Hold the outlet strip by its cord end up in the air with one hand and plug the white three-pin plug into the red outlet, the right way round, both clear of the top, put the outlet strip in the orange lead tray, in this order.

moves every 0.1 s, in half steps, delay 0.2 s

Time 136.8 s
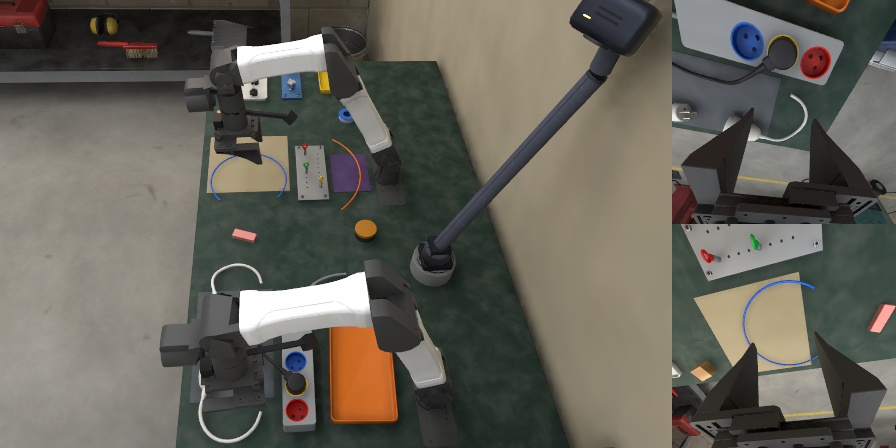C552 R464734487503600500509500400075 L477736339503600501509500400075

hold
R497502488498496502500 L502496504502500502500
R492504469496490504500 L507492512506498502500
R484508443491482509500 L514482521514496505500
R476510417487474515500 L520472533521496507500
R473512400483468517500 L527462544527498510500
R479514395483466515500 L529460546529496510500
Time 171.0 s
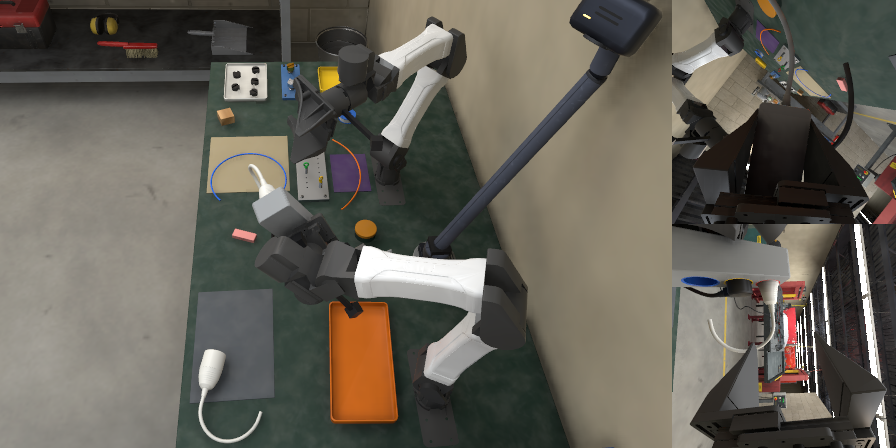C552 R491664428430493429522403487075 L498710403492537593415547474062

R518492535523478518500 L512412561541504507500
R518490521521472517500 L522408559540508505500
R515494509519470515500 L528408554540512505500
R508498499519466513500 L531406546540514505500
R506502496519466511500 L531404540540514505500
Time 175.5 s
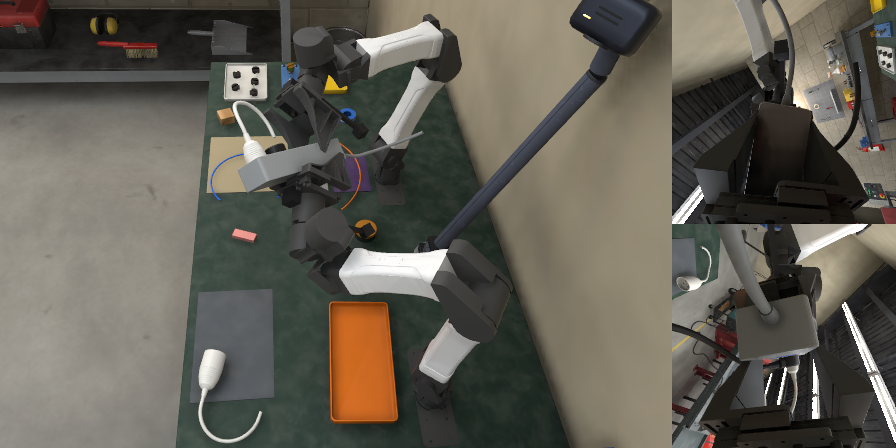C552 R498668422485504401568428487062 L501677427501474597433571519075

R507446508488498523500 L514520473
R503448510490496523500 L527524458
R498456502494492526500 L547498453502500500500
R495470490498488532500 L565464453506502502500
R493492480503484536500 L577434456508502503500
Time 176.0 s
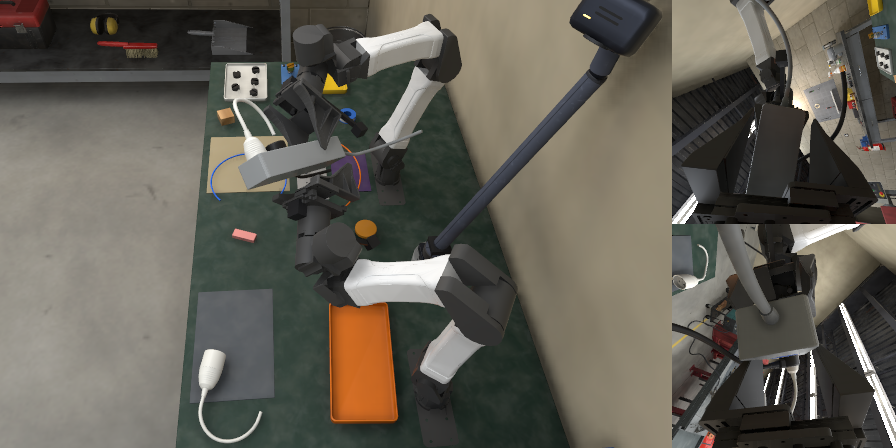C552 R497667422487504401571430488062 L506680420500473596433571520075

R490510475505480540500 L578424462508502503500
R490522469507478544500 L568426473508502501500
R488526467505478546500 L551432486506500500500
R488528467505478546500 L538432499504502500500
R488528467505476546500 L532424506504502504500
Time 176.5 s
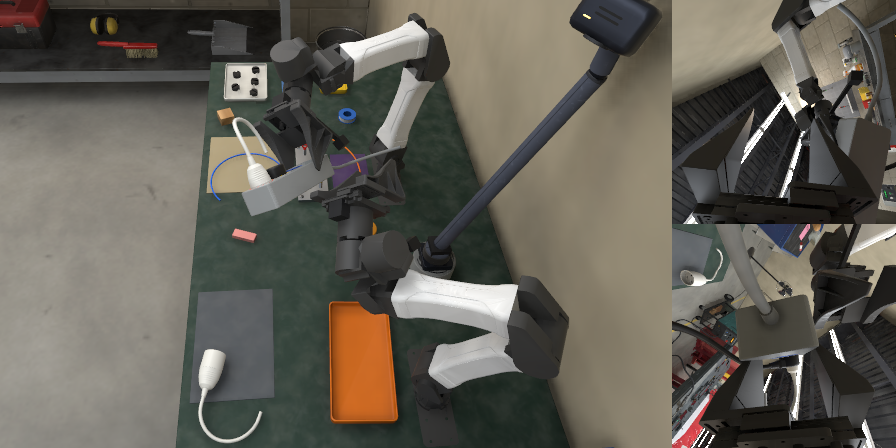C552 R494679416499514401585448492062 L523663412502467594431568526075

R493528460503476544500 L529410512506502506500
R498530450503478542500 L531396514508502505500
R506530439505478540500 L535394512508502505500
R511528431505478538500 L536406505506502506500
R524526418505480536500 L530436502504502504500
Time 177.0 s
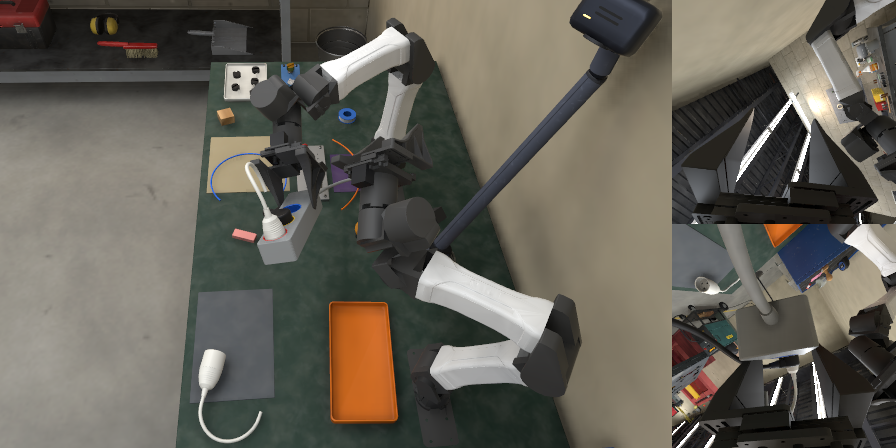C552 R493696407510529405596470501062 L531641415506462593430564530075

R537524405506480534500 L518464503
R549514402504480530500 L508486501502500500500
R555506404502482528500
R564498407498486524500
R571492405496486522500
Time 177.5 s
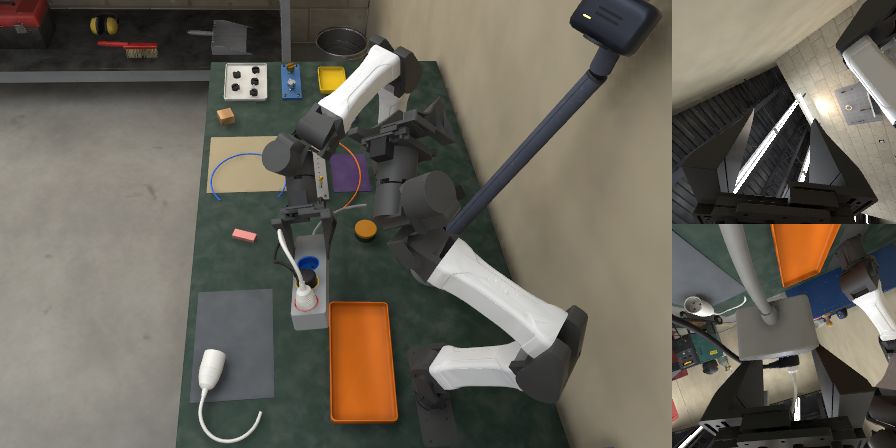C552 R502713388515548413599487510062 L535633415507461592430563532075

R579492404493488521500
R584492406491490521500
R578496414487492517500
R561496426483494513500
R536486441
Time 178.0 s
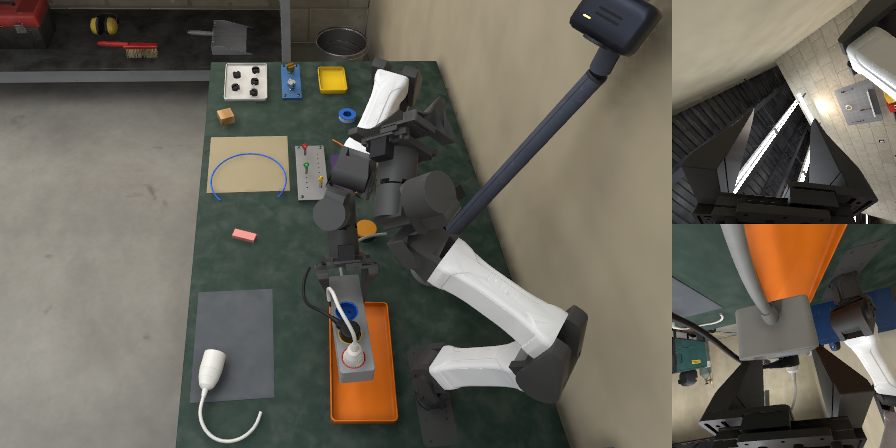C552 R521724372514559421599498516062 L535633415507461592430563532075

R511474459
R498462470
hold
hold
hold
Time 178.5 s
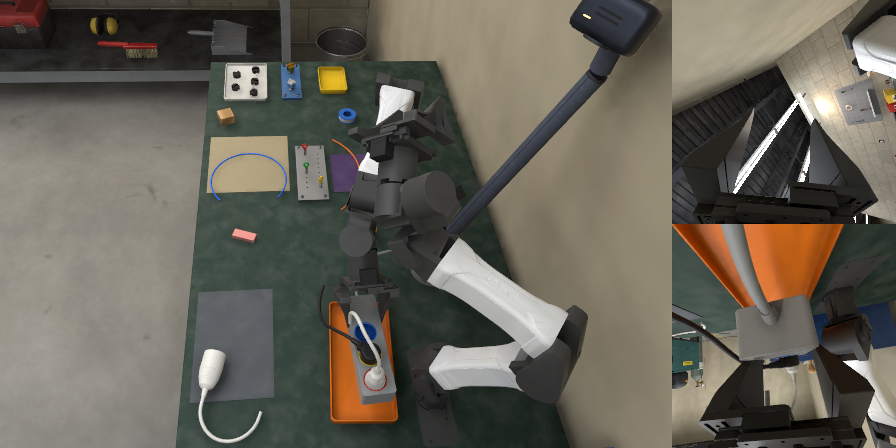C552 R527730368514560421598500518062 L535633415507461592430563532075

R492466474480500503500
R492484478482500505500
R491502483484500505500
R489508485484502505500
R491504481
R488498477
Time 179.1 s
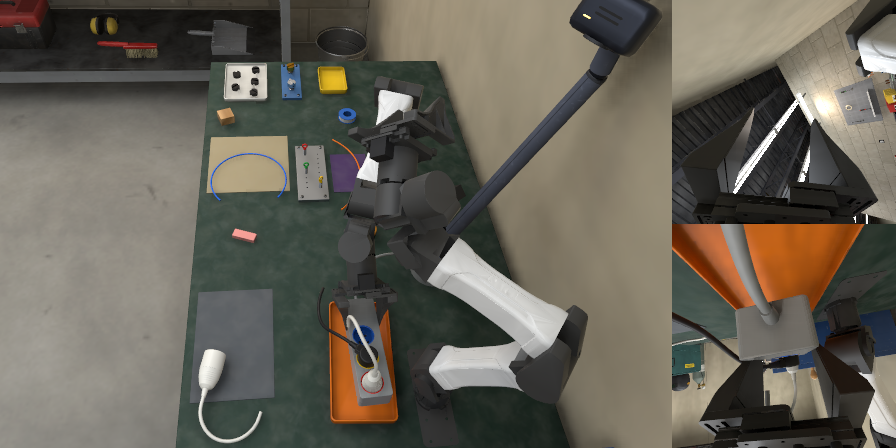C552 R526739370513562422599500516062 L535633415507461592430563532075

R490490469
R492486469480498505500
R496484472484498503500
R494486478486500503500
R497496486490500503500
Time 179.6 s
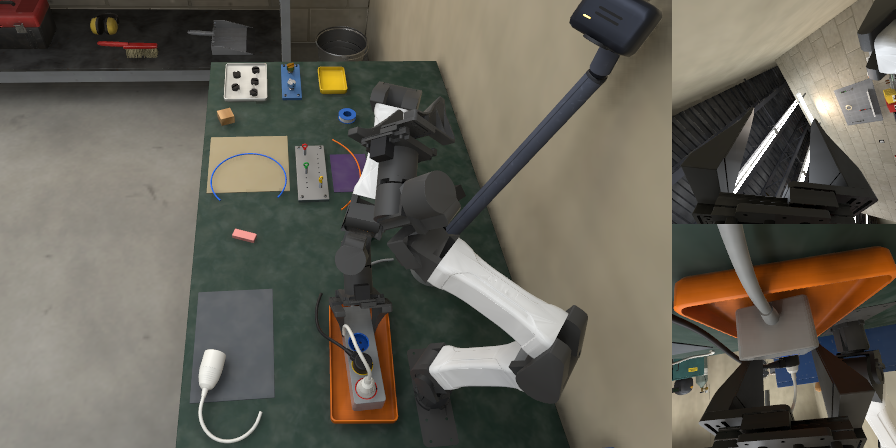C552 R526748371512562423599500516062 L535633415507461592430563532075

R495504492496500502500
R496510496498500502500
R498514498500500502500
R496514498
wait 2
R498512500500500502513
hold
R498510500
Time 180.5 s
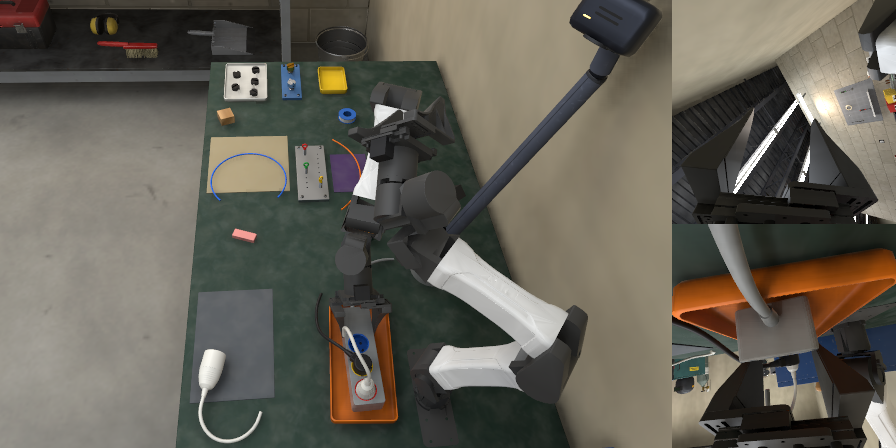C552 R525748371512562422599500515068 L535633415507461592430563532075

R496502498
R496496500498500500500
R494490506
R494474523
R493456537498500502500
R491434547
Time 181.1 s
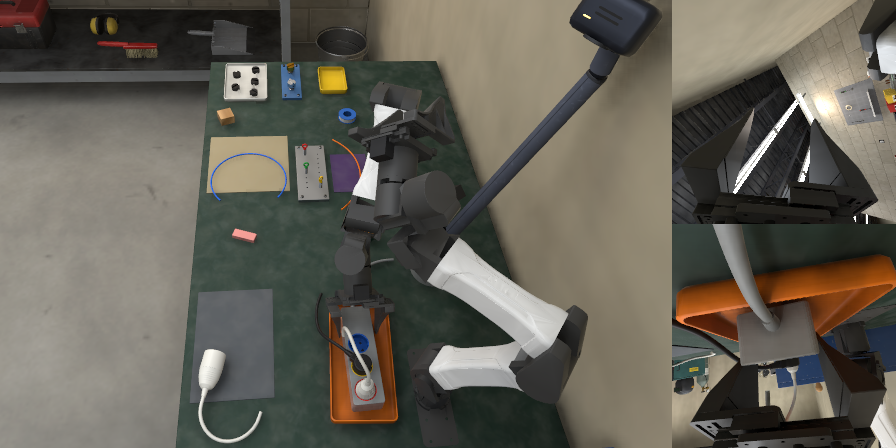C552 R525748372512562423599499515075 L535633415507461592430563532075

R491424547
R493430543
R494446534
R498466522
hold
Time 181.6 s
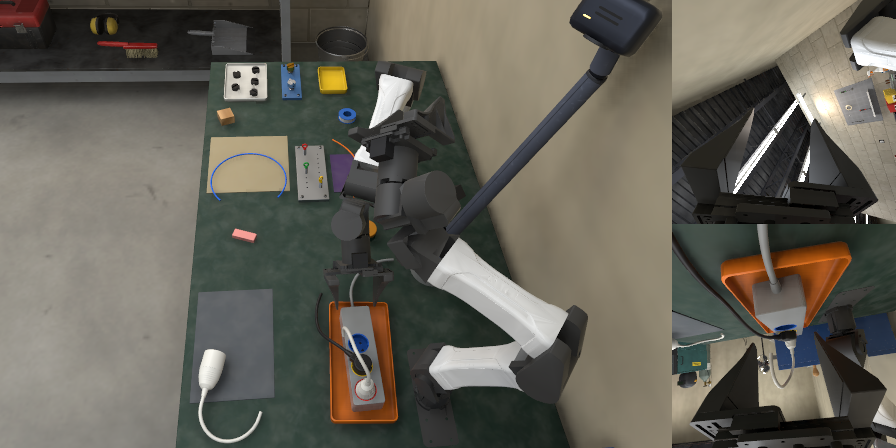C552 R523733382511562422599501515075 L535633415507461592430563532075

hold
hold
hold
hold
hold
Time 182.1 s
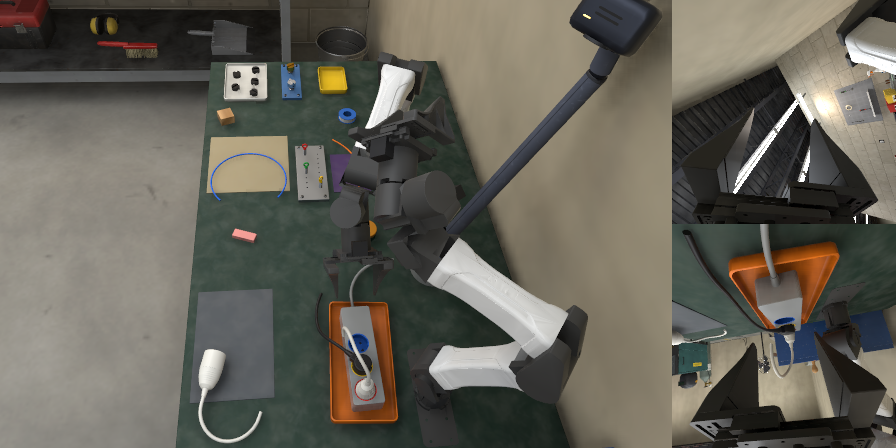C552 R523731384511562423599500515075 L535633415507461592430563532075

hold
hold
hold
hold
hold
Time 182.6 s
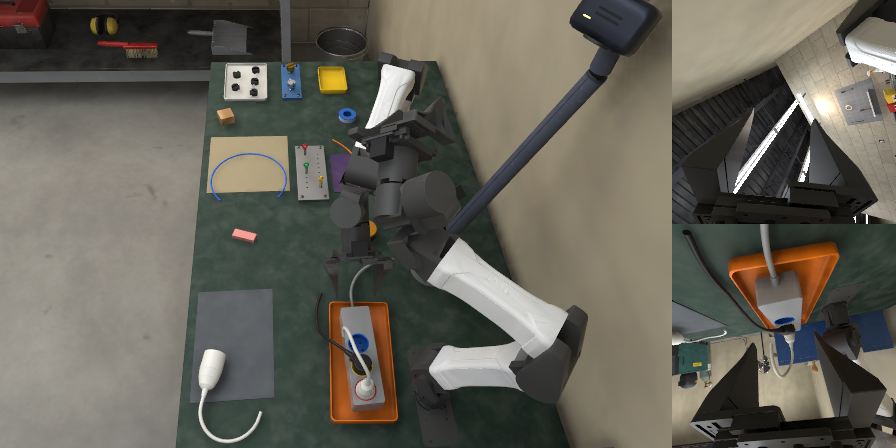C552 R523731384511562423599500515075 L535633415507461592430563532075

done
